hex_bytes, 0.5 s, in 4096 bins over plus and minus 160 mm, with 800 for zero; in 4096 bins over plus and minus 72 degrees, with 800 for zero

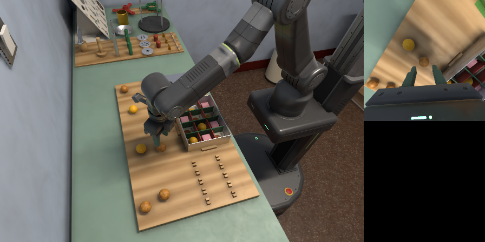R -51 654 467, 0 100 0, 49 0 87, 41. Base. Camera 749, 2 77 64, 100 -3 0

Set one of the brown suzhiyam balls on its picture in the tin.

8037EA9C67FF8007F2A00800800800
